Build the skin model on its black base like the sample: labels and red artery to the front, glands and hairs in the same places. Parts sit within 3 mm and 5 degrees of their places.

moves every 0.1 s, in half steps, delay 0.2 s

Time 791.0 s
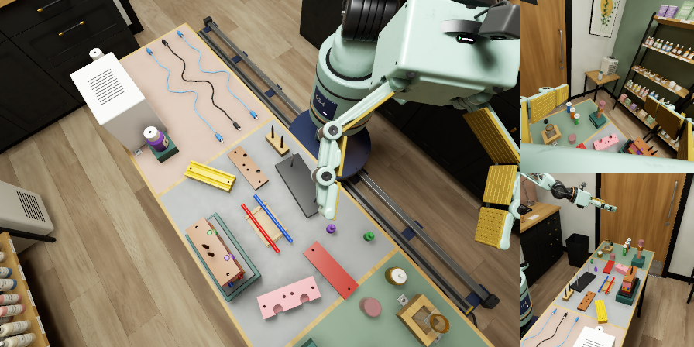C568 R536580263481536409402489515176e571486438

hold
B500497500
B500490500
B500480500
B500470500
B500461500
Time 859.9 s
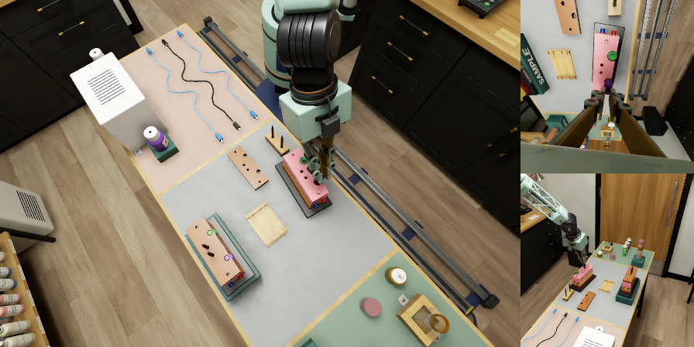C568 R528663315518593468588500548010e517505430

R498512500
R498516498
R500514500
R500514500
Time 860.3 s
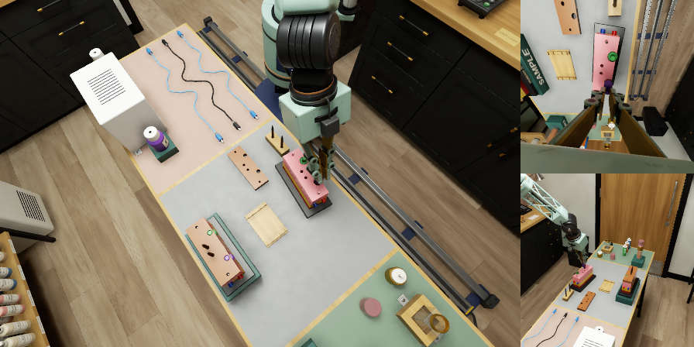C568 R528664315518593468588500548010e517506429

R500518500
R500526500
R500530500
R500522500
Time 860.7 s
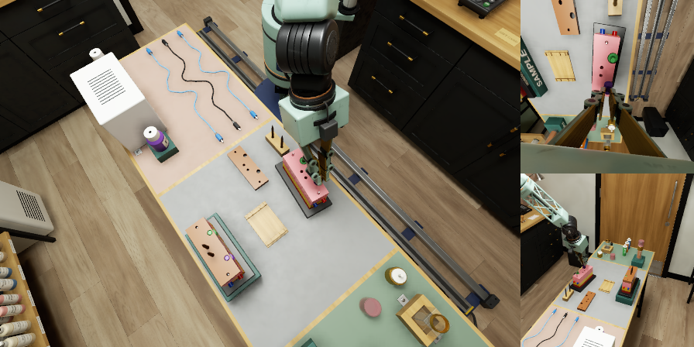C568 R528668315518593468588500548010e517507426

R500512500
hold
R500502500
hold
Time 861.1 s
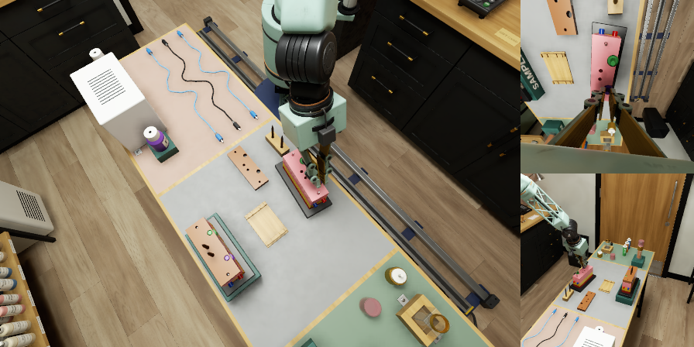C568 R528672315518593468588500548010e517508424

hold
R500500500500500500510
hold
hold
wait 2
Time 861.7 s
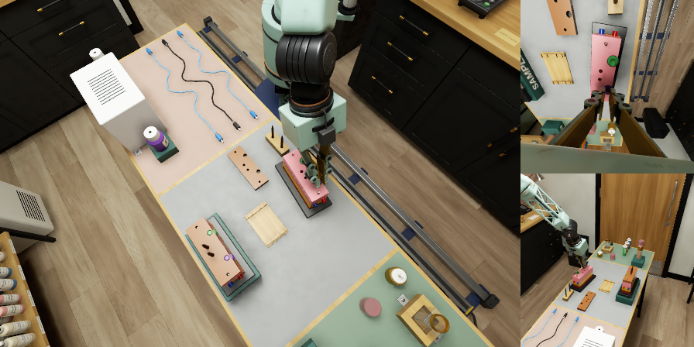C568 R528672315518593468588500548012e517508424

hold
R500494500
R500482500
R488470507
R465462515
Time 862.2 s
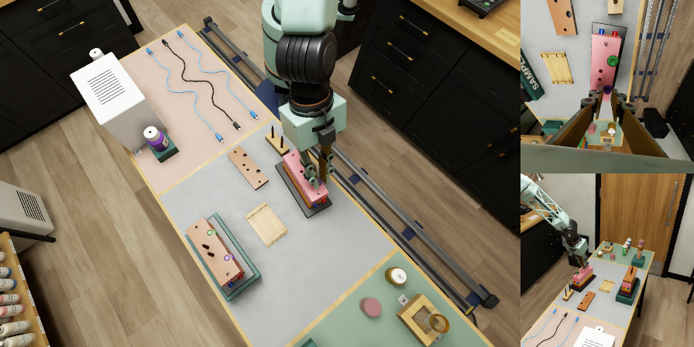C568 R528671315518593468588500548020e517508425

R438466524
R416484534500498500500
R405504539502494500500
R401512541502492502500
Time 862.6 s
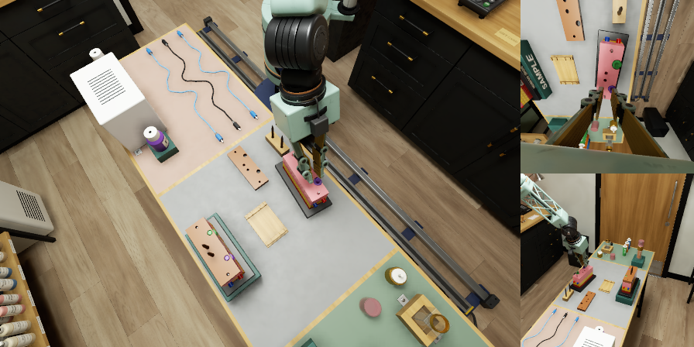C568 R519664319518593468588500548020e512504432

R403516541502490502540
R405520541504490504540
R405530539504490504540
R409540539504490504540
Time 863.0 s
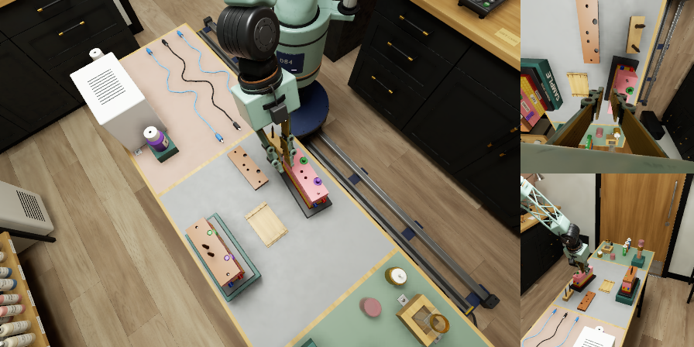C568 R498667328520593469584500554020e501504434

R418552534502492504539
R434562527502494504500
R451562521502496504500
R471560514
